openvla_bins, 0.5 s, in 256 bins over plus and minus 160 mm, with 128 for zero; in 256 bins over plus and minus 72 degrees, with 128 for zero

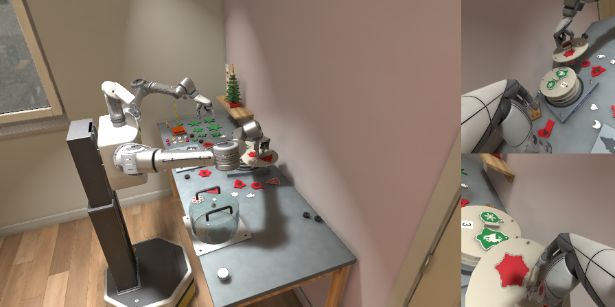R 168 0 1636, 3 85 52, 60 -43 67, 22, tips 14 23 134, 18 74 135, 7 48 68, -11 47 60. L -155 -227 1841, 3 85 52, -99 -2 10, 43, tips 12 -10 134, 16 -91 135, 7 -47 80, -11 -44 71. Base. Camera 1845, -3 -85 -52

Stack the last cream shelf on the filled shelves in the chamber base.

94 87 188 130 163 149 17 128 127 128 128 129 128 128 128 128 128 128 128 128 128 128 128 128 128 106 128 128 128 128 128 128 128 128 128 128 128 128 128 128 128
